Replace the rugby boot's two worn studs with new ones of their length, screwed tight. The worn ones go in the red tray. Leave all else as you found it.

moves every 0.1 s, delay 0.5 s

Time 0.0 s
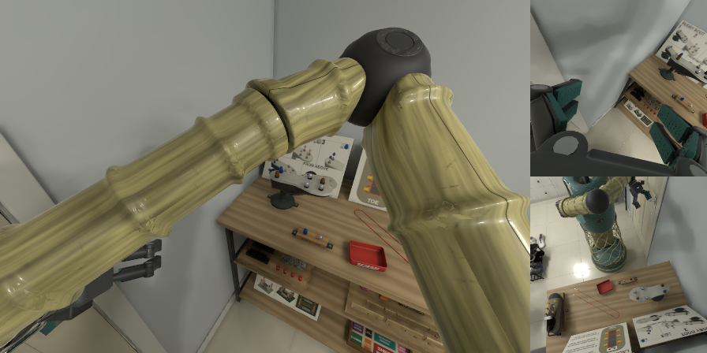C535 R435588309496566575600500506112e536515324

hold
Re500508505
Re499520511
Re499529516
R500500500e498531516
Re497531514
Re496531513
Re495531512
Re495531511
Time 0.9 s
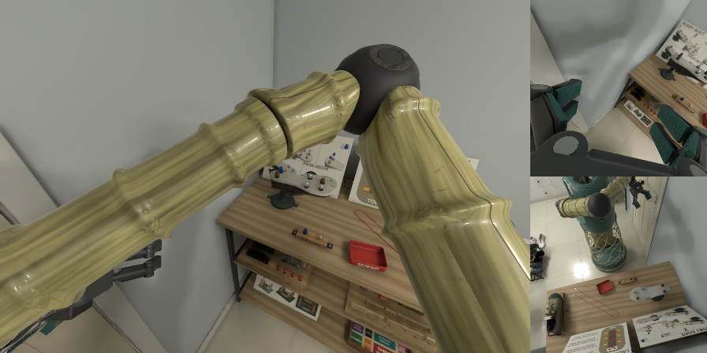C535 R435588309496566575600500506112e536519326

Re496531510
Re495523506
R500500499
hold
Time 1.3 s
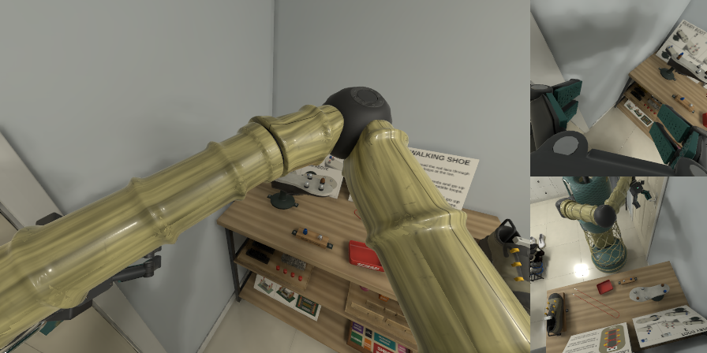C535 R435588309496566575600500506112e535533333

hold
hold
hold
B500500509
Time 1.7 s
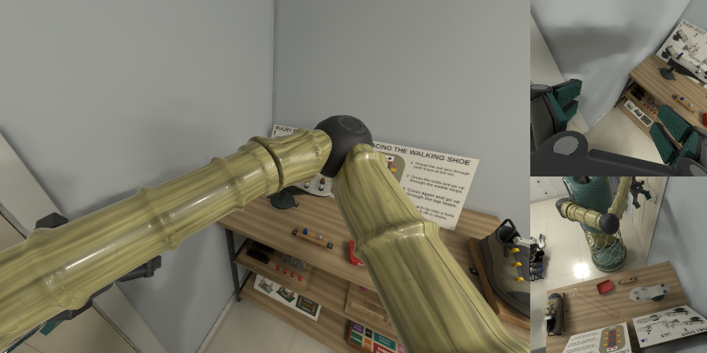C535 R435588309496566575600500506112e533546337

B500500525
R498500500e500488496 B500500541
Re501487496 B500500550
B500500549
B500500537
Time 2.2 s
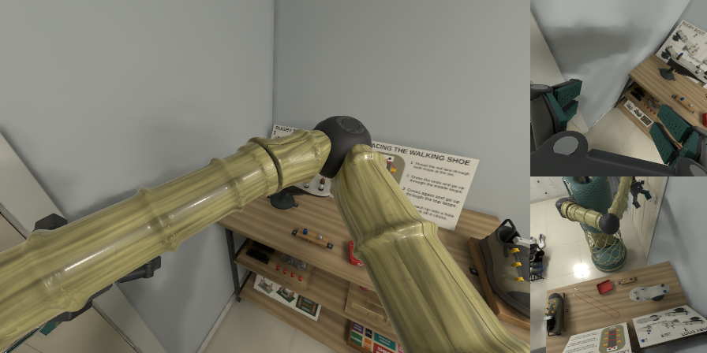C535 R435588309496566575600500506112e533546337

B500500518
hold
Re498514504
R501500500
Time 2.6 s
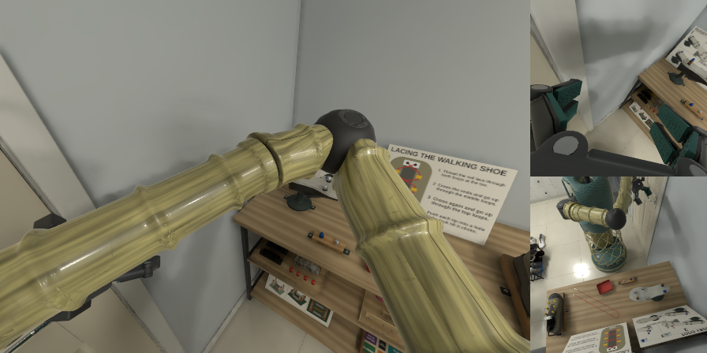C535 R434588309496566575600500506112e533543336

hold
hold
hold
R504506505503503506492e509491499
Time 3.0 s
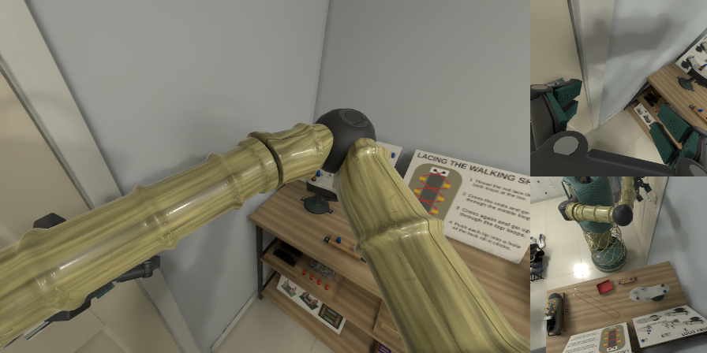C535 R434587309496566575600500506112e533543336

R508514512506505513485e518479496
R514522519509505518500e526467492
R520528525512504521493e528462489
R524534532514501520500e529478494
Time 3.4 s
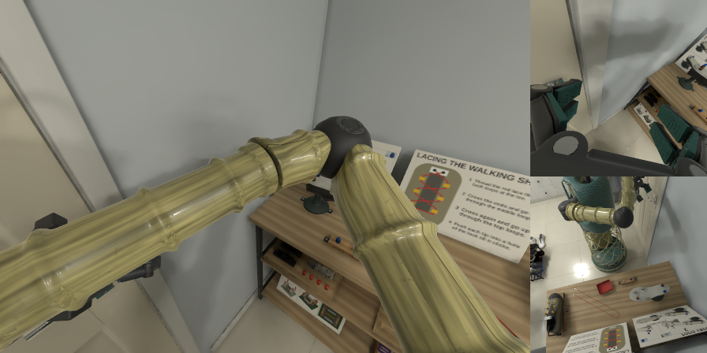C535 R435588309496566575600500506112e533546337

R527538536516496517492e530499501
R531538539518491510500e531502502
R534535540520487501493e532499500
R536528540521483491500e542499499
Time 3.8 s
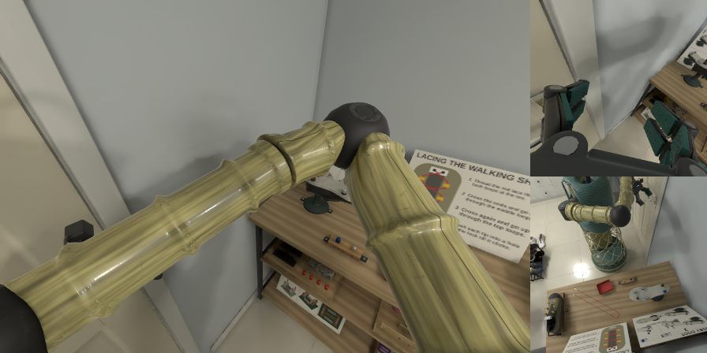C535 R438593314490558581599516500097e539538335

R539523541521480483493
R544513542519479476500e538455475
R545503541516479471493e533436462
R545493541511479470500e536430451
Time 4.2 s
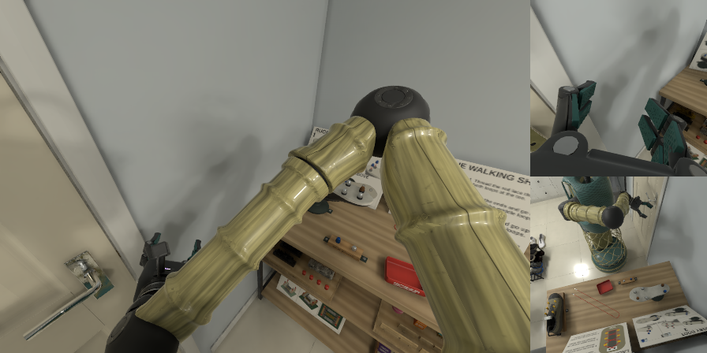C535 R449609329474532591591538512081e552533334

R546487541505480471492e539435446
R546483540499482475500e542446445
R544482537494485479500e542460450
R541484536490488483500e539474458
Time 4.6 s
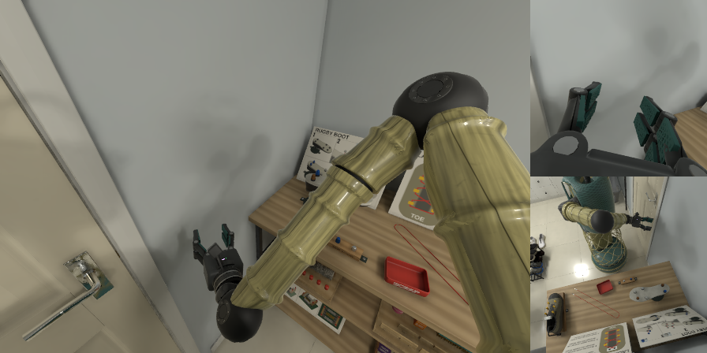C535 R465619347453512587588510546066e567524329

R538485535487490485500
R536487535486493487500
R536489535484496488500
R537491535483498488500
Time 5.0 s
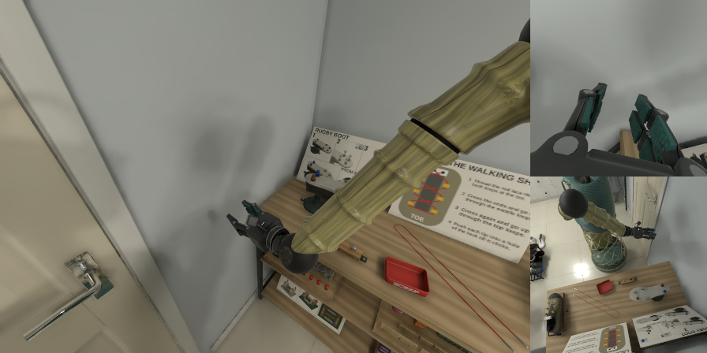C535 R484614365436526572566471569050e584499308

R538492537480500488500e526524504
R539493541477502487500e503513511
R539494543476506487500e481503517
R539497544477510485500e464497522
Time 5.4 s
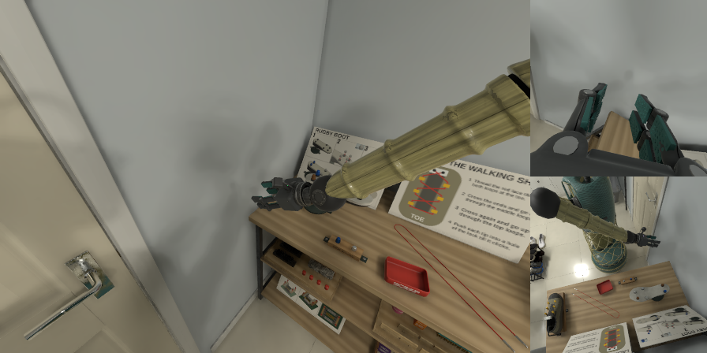C535 R501608380434551555547471583050e606495295

R539500544478513484500e451496528
R539503545480517482500e443499532
R539509546482520481500
R536513545484521480500
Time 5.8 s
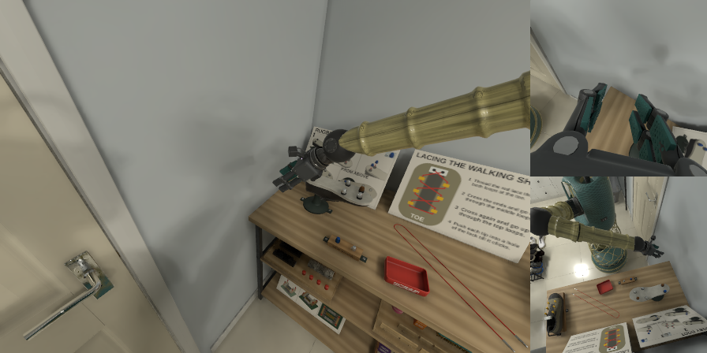C534 R518604398445576536543489590050e618505296

R528516537489519482500
R520518527494515485500e459522527
R512518516497510490500
R506517509499505494500
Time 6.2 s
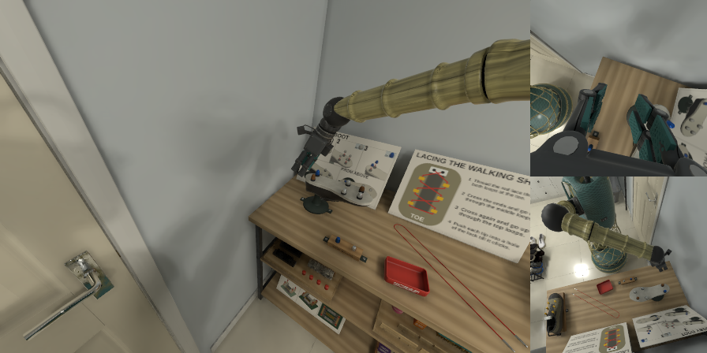C534 R536604417469594515558507581050e601506307

R501511504500502497500
hold
R500500500
hold
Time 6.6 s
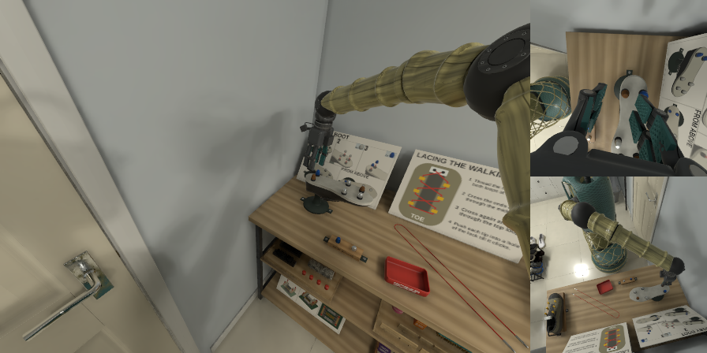C535 R550611433494600501579504561050e580514321

R499501500500500500492
R499504499
R499509498500500500477
R499516497
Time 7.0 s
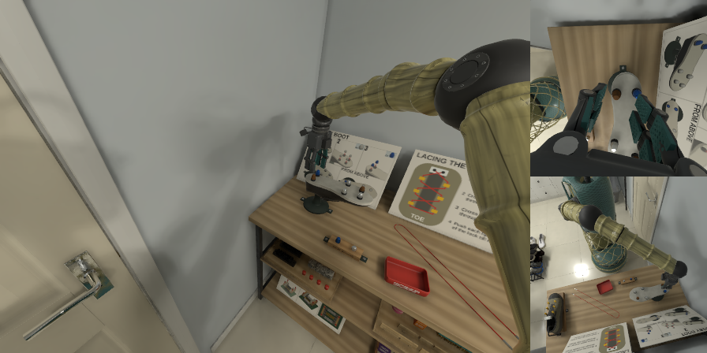C535 R551615435500600500582501557050e576518324

R499520497500500500496
R499520497
R499516499e502506503
R500511500e502505502
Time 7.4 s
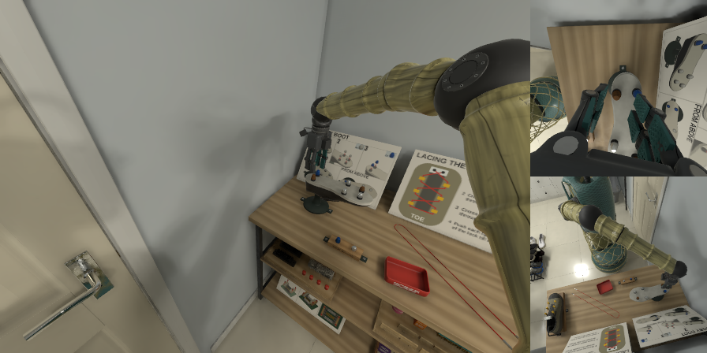C535 R551616435500600500582500557041e576518325

R500507500e501503501
Re501501500
hold
hold
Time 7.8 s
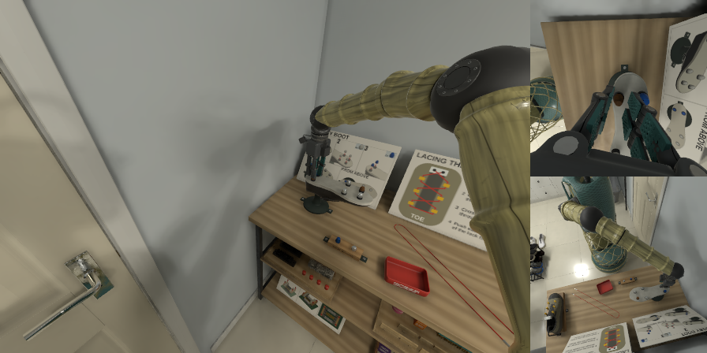C535 R551624434500600500582501557026e575520326

R500500500500500499475
hold
hold
hold
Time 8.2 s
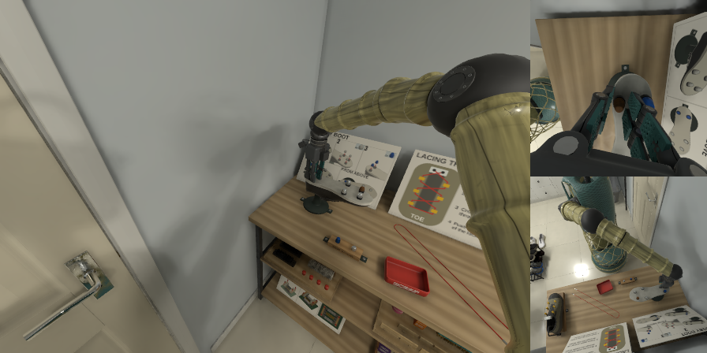C535 R551628434500600500582501557026e576522327

hold
hold
R500499499500476500500
R500499500500453500500e521509500
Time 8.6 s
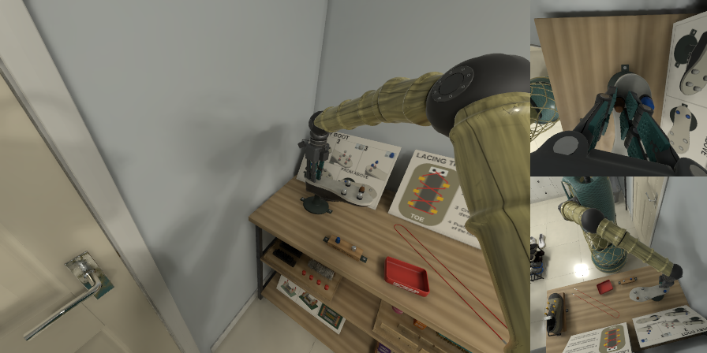C535 R551628434500600500582500557014e576522327

R501500500499444501500
R501500500499443501500e523514501
R500500500499443500500
R500500500499444500500e520515501
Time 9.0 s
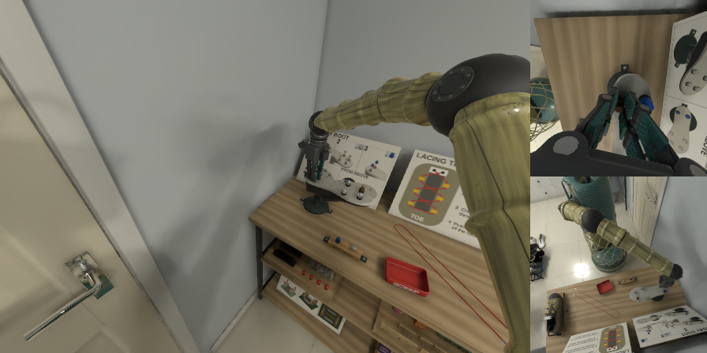C535 R551628434501600500580500560014e576522327

R500500500498445500500
R500500499498446500500e517516502
R500500499499447500500
R500500499499446500500
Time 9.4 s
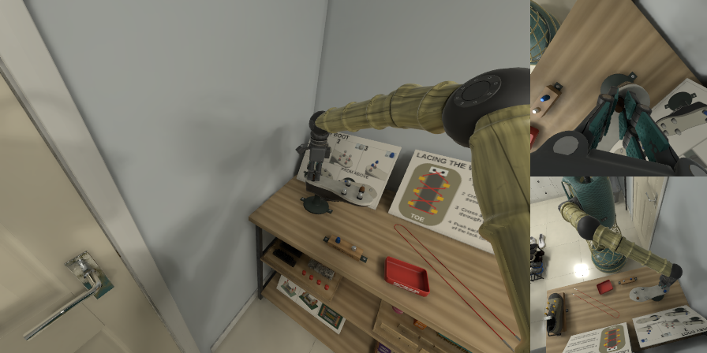C535 R551627434500600501508499600013e584526327

R500500499498446500500e512516502
R500500499498447500500
R500501499499446500500e511515502
R500501499499447500500
